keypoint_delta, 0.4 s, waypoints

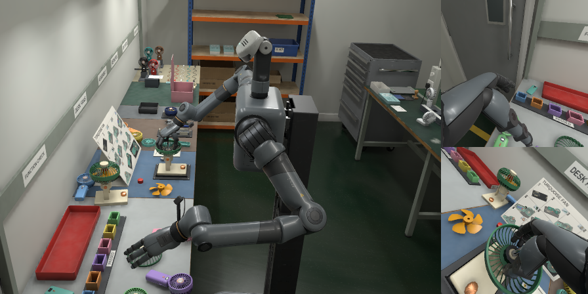R -229 986 1958, -1 100 -1, -94 -1 -35, 51, tips 17 13 124, 27 80 124, 6 80 125, -13 40 67. L -203 895 1069, -43 76 48, 74 -1 67, 96, tips 17 13 122, 29 -106 123, 6 -107 125, -18 -107 121. Base. Camera 1128, 2 44 90, 100 -4 0

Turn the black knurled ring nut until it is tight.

R500500501466499545535500458t500500500i500500500m500500500r500500500 L500500500 B500500500
